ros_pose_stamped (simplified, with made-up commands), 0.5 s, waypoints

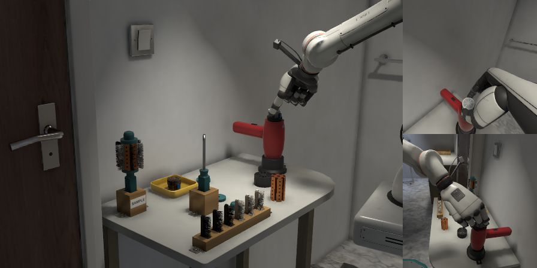R 544 -161 213, 50 8 -87, 22 -98 4, 18, tips 21 40 176, 21 93 178, 9 64 89, -14 60 80, -31 59 72. Camera -81 1274 546, 52 -82 -26, -85 -53 0
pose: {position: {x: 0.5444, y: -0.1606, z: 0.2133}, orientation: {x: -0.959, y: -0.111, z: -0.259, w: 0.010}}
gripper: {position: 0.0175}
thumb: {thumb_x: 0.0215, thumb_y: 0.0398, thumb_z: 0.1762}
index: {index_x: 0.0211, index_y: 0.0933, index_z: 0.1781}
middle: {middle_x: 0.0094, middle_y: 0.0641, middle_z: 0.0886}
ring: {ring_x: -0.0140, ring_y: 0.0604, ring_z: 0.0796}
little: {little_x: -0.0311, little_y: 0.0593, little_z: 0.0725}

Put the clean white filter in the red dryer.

pose: {position: {x: 0.5441, y: -0.1605, z: 0.2010}, orientation: {x: -0.959, y: -0.110, z: -0.259, w: 0.010}}
gripper: {position: 0.0029}
thumb: {thumb_x: 0.0229, thumb_y: 0.0606, thumb_z: 0.1706}
index: {index_x: 0.0245, index_y: 0.0708, index_z: 0.1716}
middle: {middle_x: 0.0094, middle_y: 0.0635, middle_z: 0.0890}
ring: {ring_x: -0.0141, ring_y: 0.0602, ring_z: 0.0798}
little: {little_x: -0.0304, little_y: 0.0592, little_z: 0.0728}
